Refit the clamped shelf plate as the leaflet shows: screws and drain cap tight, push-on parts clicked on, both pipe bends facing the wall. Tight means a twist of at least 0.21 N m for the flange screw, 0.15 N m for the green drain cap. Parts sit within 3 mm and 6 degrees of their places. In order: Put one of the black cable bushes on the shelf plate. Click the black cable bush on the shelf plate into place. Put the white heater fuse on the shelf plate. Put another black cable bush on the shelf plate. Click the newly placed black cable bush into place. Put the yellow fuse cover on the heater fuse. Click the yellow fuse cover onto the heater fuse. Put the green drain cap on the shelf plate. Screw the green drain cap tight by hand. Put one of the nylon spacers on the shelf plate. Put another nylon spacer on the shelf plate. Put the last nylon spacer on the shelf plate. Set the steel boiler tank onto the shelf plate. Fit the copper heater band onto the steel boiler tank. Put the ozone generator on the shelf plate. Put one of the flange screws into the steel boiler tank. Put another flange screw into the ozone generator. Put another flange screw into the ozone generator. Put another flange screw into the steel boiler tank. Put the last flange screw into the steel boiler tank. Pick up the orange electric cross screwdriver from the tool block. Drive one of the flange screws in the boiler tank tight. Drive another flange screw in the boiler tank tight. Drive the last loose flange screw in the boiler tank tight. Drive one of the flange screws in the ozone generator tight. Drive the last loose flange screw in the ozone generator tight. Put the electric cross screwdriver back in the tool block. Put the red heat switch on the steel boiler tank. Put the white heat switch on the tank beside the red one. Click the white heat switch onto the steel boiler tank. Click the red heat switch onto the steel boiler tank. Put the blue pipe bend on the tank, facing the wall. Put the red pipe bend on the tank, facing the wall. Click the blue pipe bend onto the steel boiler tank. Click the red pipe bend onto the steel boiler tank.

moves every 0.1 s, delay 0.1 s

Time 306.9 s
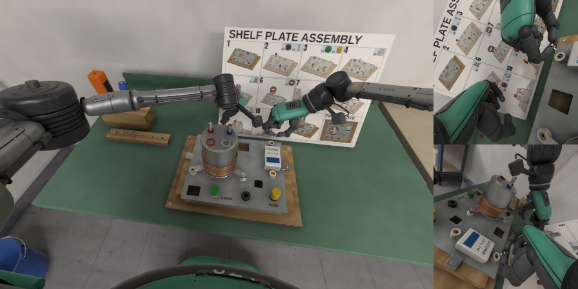C552 R543615350487599495402488513004t518533607i518559608m506544566r490541559l478541553e598536281 L505610370472594520440500420016t517475606i517431607m506457574r490460566l478461560e427551307 E508548

hold
R500500500
hold
hold
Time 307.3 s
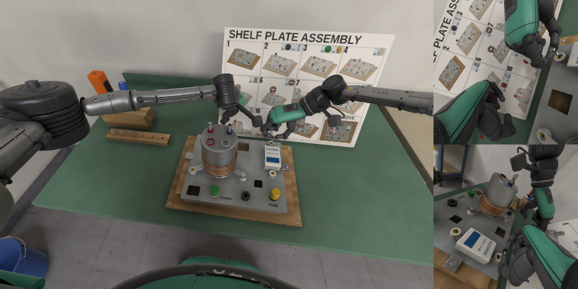C552 R542617350487599494402488513004t518533607i518559608m506544566r490541559l478541553e597537282 L505610370472594520440500420016t517475606i517431607m506457574r490460566l478461560e427551307 E508548

hold
R500501500502500497500
R499503499504500494500
R498505499505501492500
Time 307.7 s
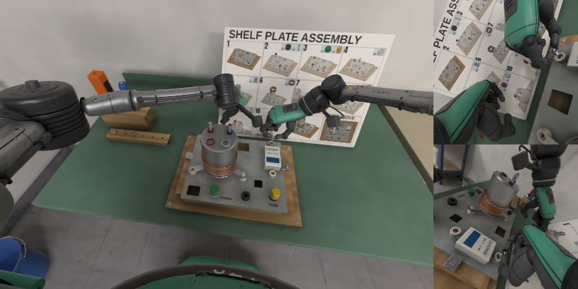C552 R542618350489599496401490512004t518533607i518559608m506544566r490541559l478541553e597537282 L505610370472594520440500420016t517475606i517431607m506457574r490460566l478461560e427551307 E508548

R498505499506501492500
R499504500505500493500
R499503499503500495500
hold
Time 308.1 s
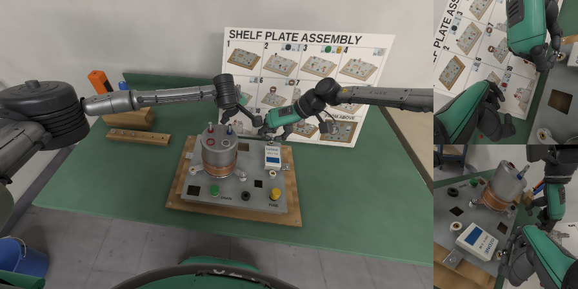C552 R542620350500600503401500513004t518533607i518559608m506544566r490541559l478541553e598533282 L505610370472594520440500420016t517475606i517431607m506457574r490460566l478461560e427551307 E508548

R500500500501500499500
hold
hold
hold
R501500499500500507500
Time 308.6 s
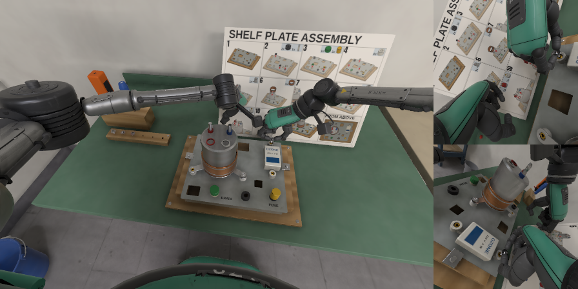C552 R542620350502600504401501513004t518533607i518559608m506544566r490541559l478541553e598532282 L505610370472594520440500420016t517475606i517431607m506457574r490460566l478461560e427551307 E508548

R502500499501499514500
R505502499502500518500
R504501499503500517500
R503502499502500511500
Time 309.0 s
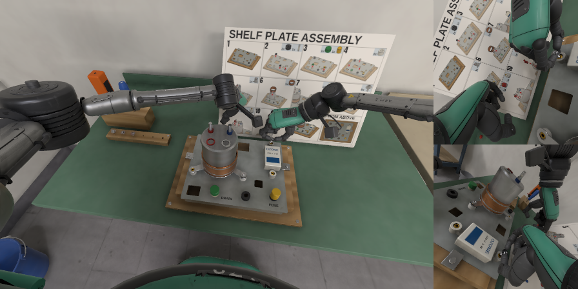C552 R542620350485599506402485512004t518533607i518559608m506544566r490541559l478541553e601539279 L505610370473594520440500420016t517475606i517431607m506457574r490460566l478461560e427551307 E508548

hold
R499501500
R499501500
R501501500
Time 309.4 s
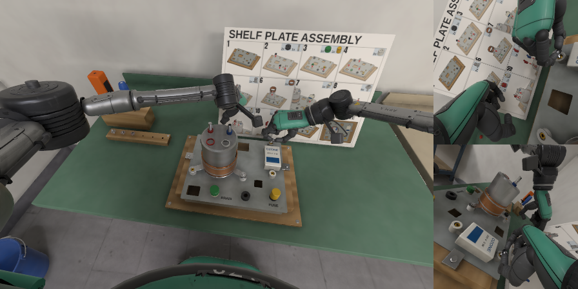C552 R542620350476597507404475512004t518533607i518559608m506544566r490541559l478541553e603543277 L505610370473594520440500420016t517475606i517431607m506457574r490460566l478461560e427551307 E508548

hold
R501501499
R501500499
R502500500
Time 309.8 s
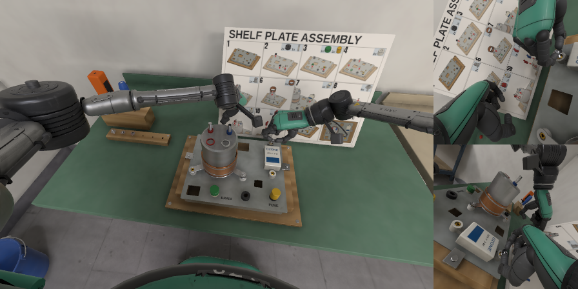C552 R542621350476597507404475512004t518533607i518559608m506544566r490541559l478541553e602543277 L505610370472594520440500420016t517475606i517431607m506457574r490460566l478461560e427551307 E508548

R502500500500500499500
R500500500499500494500
R499500500498500489500
R497500500498500486500
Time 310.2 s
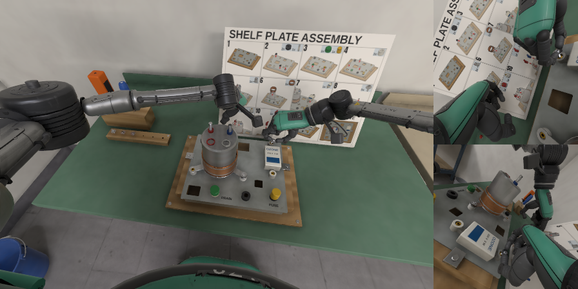C552 R543621350479598507403478512004t518533607i518559608m506544566r490541559l478541553e602542277 L505610370473594520440500420016t517475606i517431607m506457574r490460566l478461560e427551307 E508548

R497500500498500486500
R497500501499500488500
R497500501499500492500
R498500500500500496500
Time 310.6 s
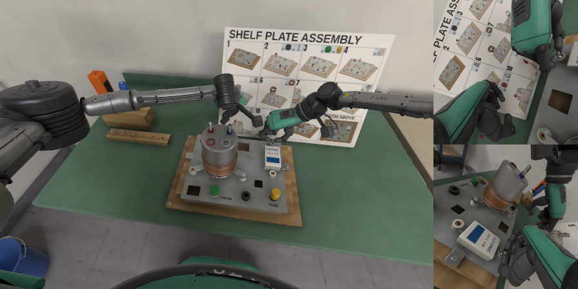C552 R542621350498600504401497512004t518533607i518559608m506544566r490541559l478541553e599535281 L505610370473594520440500420016t517475606i517431607m506457574r490460566l478461560e427551307 E508548

hold
R500499500
hold
hold
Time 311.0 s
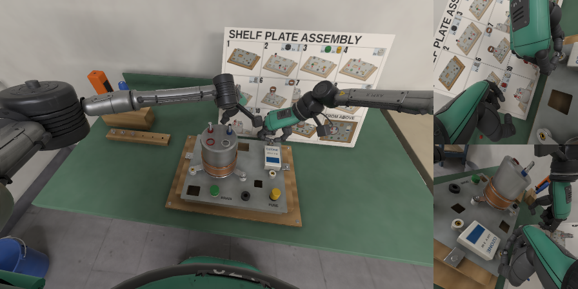C552 R542622350501600504401501512004t518533607i518559608m506544566r490541559l478541553e598534282 L505610370472594520440500420016t517475606i517431607m506457574r490460566l478461560e427551307 E508548

hold
R500501500
R499502500
R499503500
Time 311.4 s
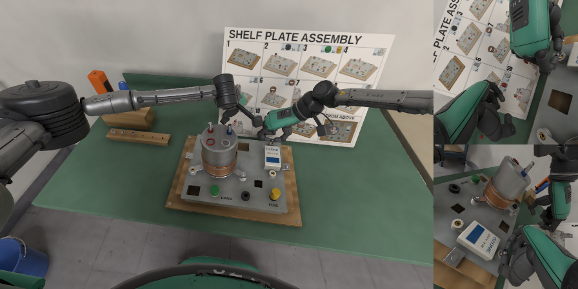C552 R542622350501600504401501512004t518533607i518559608m506544566r490541559l478541553e598534282 L505610370472594520440500420016t517475606i517431607m506457574r490460566l478461560e427551307 E508548

R499503500t500502498i501497498m500500501r500500501
Rt500501500i500499500m500500501r500500501
Rt500499500i500501500m500500499r500500499
Rt500498500m500500499r500500499
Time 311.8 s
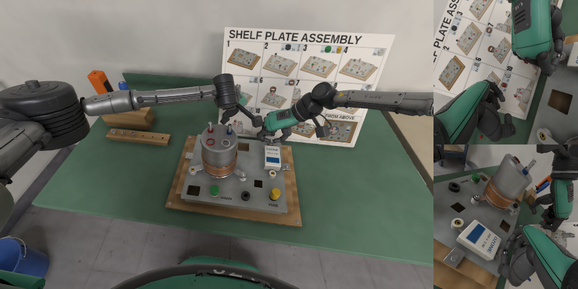C552 R542623350501600504401501512004t518533607i519559608m506544567r490541559l478541553e597534283 L505610370472594520440500420016t517475606i517431607m506457574r490460566l478461560e427551307 E508548

Rt500497500i500502500
Rt500497500i500503500
Rt500496500i499504500
Ri499504500m500500501r500500501l500500501
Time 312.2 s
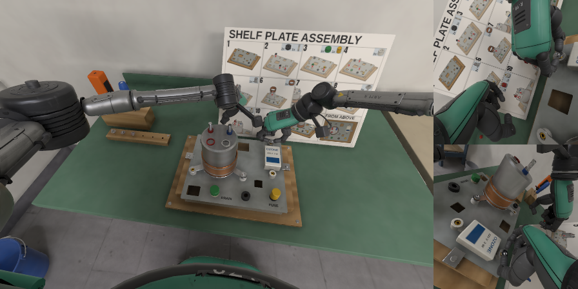C552 R541623350501600504401501512008t518530607i518561608m506544566r490541559l478541553e597534283 L505610370473594520440500420016t517475606i517431607m506457574r490460566l478461560e427551307 E508548

Rt499500500m500500504r500499503l500500502
Rt500501500m500500506r500498503l500500503
R500497499m500500506r500498503l500500502
R501486499t500501500r500500502l500500502
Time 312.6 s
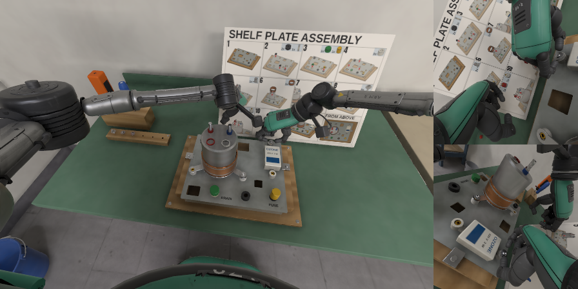C552 R541623350501600504401501512011t518528607i517565608m506544570r490540561l478541555e597534283 L505610370472594520440500420016t517475606i517431607m506457574r490460566l478461560e427551307 E508548

R503472499m500500502r500500502
R510462496r500500502l500500501
R518458492m500500501r500500502l501500501e515473486
R526457488r500501502l501498502e520474478
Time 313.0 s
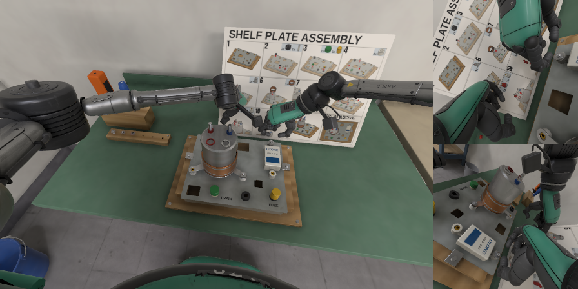C552 R543613349501600504401501512011t518529607i517565608m506544573r490539564l478541557e600529280 L505610370473594520440500420016t517475606i517431607m506457574r490460566l478461560e427551307 E508548

R529458487499500500500l500499501
R528461487l500499501
R524467489
R517476492
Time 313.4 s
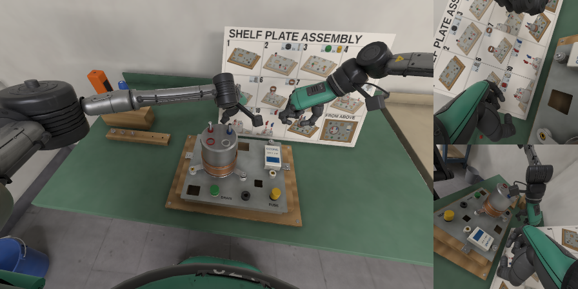C552 R554595344502600504401501512011t518529607i517565608m506544574r490540566l478539559e609519270 L505610370473594520440500420016t517475606i517431607m506457574r490460566l478461560e427551307 E508548

R511484495
R506492497
R502497499
hold
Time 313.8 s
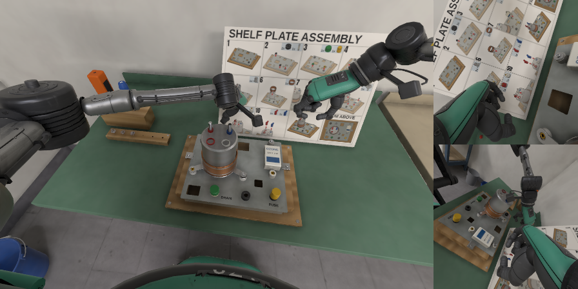C552 R560588341502600504401501512010t518529607i517565608m506544574r490540566l478539559e612517265 L505610369473594520440500420016t517475606i517431607m506457574r490460566l478461560e427551307 E508548

hold
R499500500
R495500502501500502500
R487499504503499505500
R479498507506499509500
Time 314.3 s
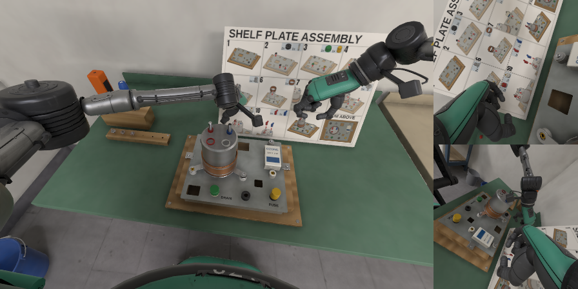C552 R559588342501600504401500512010t518529607i517565608m506544574r490540566l478539559e612517266 L505610369472594520440500420016t517475606i517431607m506457574r490460566l478461560e427551307 E508548

R472496509508499513500
R466493512511500517500
R463490516513502520500
R464487519514505521500
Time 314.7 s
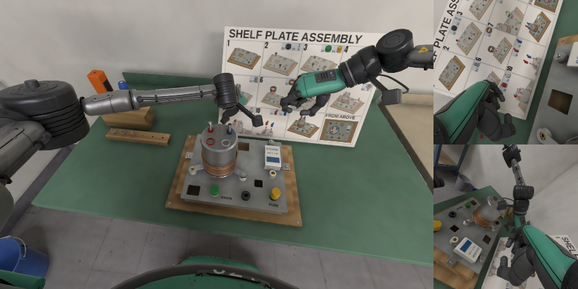C552 R547586346483597515402481510010t518529607i517565608m506544574r490540566l478539559e612522266 L505610369472594520440500420016t517475606i517431607m506457574r490460566l478461560e427551307 E508548

R467483522515509522500
R473480525515513522500e502526498
R484480527514517521500e503529494
R496483529513521519500e503531492
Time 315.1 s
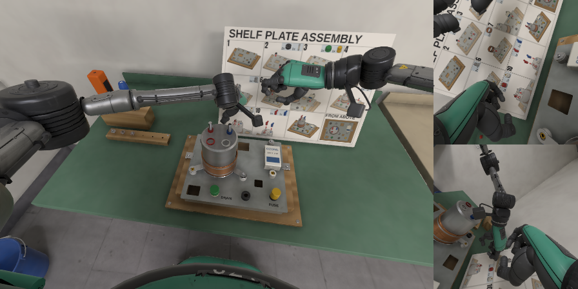C552 R532578356458583537414450514010t518529607i517565608m506544574r490540566l478539559e613532267 L505610369473594520440500420016t517475606i517431607m506457574r490460566l478461560e427551307 E508548

R510489529510525517500e503533489
R523497527505528513500e503533487
R534507523499530509500e503532484
R542519516494530505500e502532481
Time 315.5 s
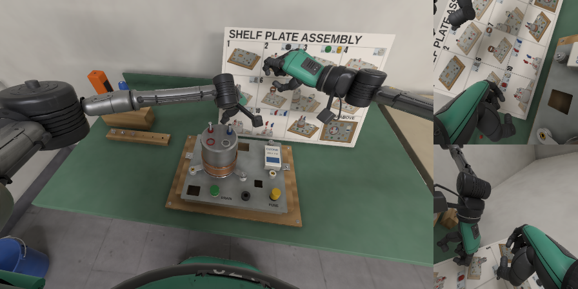C552 R535573369457566562437429532010t518529607i517565608m506544574r490540566l478539559e614544263 L505610370473594520440500420016t517475606i517431607m506457574r490460566l478461560e427551307 E508548

R547529506489528501500e502530479
R548539496485524498500e502528477
R546546485481520496500e502525476
R541547476478516495500e501520476
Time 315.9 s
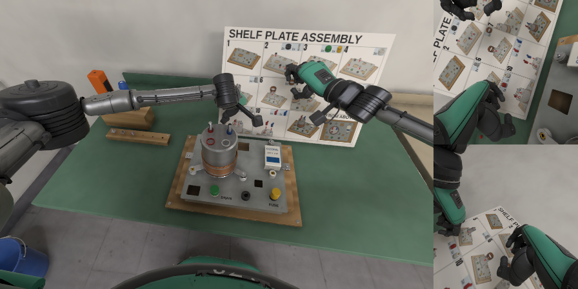C552 R554584373481574564457435563010t518529607i517565608m506544574r490540566l478539559e615556255 L505610369473594520440500420016t517475606i517431607m506457574r490460566l478461560e427551307 E508548

R535546468476511495500e501517476
R528542462476506495500e501514477
R522539459477502496500e501511479
R517532459479499497500e501508481
